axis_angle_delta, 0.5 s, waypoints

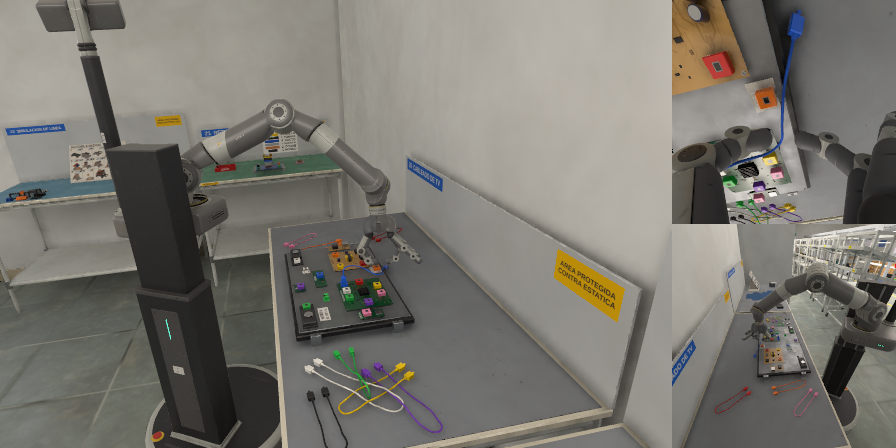R 189 -662 83, -17 -11 -98, 25 -97 7, 24, tips 0 -25 158, 30 121 160, 0 22 160, -30 122 159. Base. Camera -1065 -987 739, 87 34 -36, 34 -94 -6

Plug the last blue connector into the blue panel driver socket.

position: -0.1 0.0 -0.7; rotation: -0.16 -0.39 0.91 0.3; gripper: 2.5; thumb: 0.0 0.0 0.0; index: 0.0 0.3 -0.3; middle: 0.0 0.1 0.1; ring: 0.0 0.3 -0.3
base: 0.0 0.0 0.0
